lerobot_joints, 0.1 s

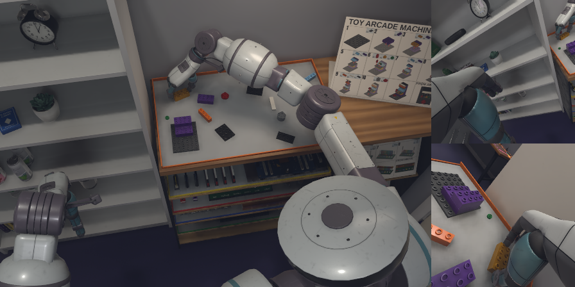R joints 122 18 -74 50 107 -72 -67, 977 -15 34, 18 3 -98, -2 100 2, 35, tips 21 20 153, 21 97 154, 9 54 81. L joints 52 92 22 120 91 -90 31, 561 473 274, 0 0 -100, -100 0 0, 119, tips 21 14 152, 30 -130 154, 6 -130 154. Torso joints 267. Camera 28 340 1183, 49 -26 -83, -47 -88 0
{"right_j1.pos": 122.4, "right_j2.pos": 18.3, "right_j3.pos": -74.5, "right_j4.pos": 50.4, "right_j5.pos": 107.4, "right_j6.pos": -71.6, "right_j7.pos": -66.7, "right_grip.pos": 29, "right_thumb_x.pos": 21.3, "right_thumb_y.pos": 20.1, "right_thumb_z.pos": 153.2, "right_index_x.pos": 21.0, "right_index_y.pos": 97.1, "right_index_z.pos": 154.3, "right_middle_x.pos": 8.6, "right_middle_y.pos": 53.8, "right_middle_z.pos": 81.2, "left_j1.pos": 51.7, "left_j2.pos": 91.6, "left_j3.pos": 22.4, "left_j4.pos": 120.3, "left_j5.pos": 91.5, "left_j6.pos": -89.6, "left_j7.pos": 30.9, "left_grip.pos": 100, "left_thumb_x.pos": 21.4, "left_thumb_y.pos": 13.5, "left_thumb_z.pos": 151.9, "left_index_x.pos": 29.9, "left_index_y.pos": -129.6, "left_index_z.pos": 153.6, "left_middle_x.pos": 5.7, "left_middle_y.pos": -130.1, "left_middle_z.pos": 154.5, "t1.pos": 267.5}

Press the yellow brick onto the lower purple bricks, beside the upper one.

{"right_j1.pos": 123.3, "right_j2.pos": 19.3, "right_j3.pos": -74.2, "right_j4.pos": 53.3, "right_j5.pos": 106.7, "right_j6.pos": -71.6, "right_j7.pos": -63.2, "right_grip.pos": 17, "right_thumb_x.pos": 24.0, "right_thumb_y.pos": 53.6, "right_thumb_z.pos": 145.2, "right_index_x.pos": 25.8, "right_index_y.pos": 63.1, "right_index_z.pos": 146.4, "right_middle_x.pos": 8.6, "right_middle_y.pos": 54.4, "right_middle_z.pos": 79.8, "left_j1.pos": 51.8, "left_j2.pos": 91.5, "left_j3.pos": 22.5, "left_j4.pos": 120.3, "left_j5.pos": 91.4, "left_j6.pos": -89.7, "left_j7.pos": 30.9, "left_grip.pos": 100, "left_thumb_x.pos": 21.4, "left_thumb_y.pos": 13.5, "left_thumb_z.pos": 151.9, "left_index_x.pos": 29.9, "left_index_y.pos": -129.6, "left_index_z.pos": 153.6, "left_middle_x.pos": 5.7, "left_middle_y.pos": -130.1, "left_middle_z.pos": 154.5, "t1.pos": 267.5}
